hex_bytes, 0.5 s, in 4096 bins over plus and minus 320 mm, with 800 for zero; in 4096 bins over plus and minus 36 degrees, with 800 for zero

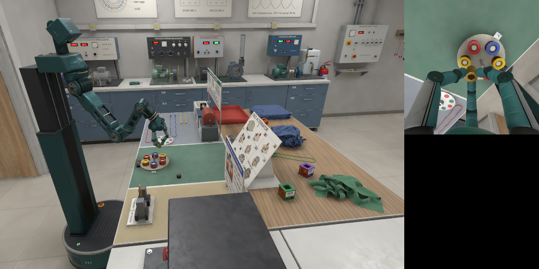R -259 619 1204, 0 100 0, -99 0 -16, 17, tips 0 -19 152, 15 9 151, -13 7 152. Base. Camera 752, 0 42 91, 100 1 0

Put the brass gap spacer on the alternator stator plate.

8288C584A802801889FBF8008008008008008008007FA800800800800
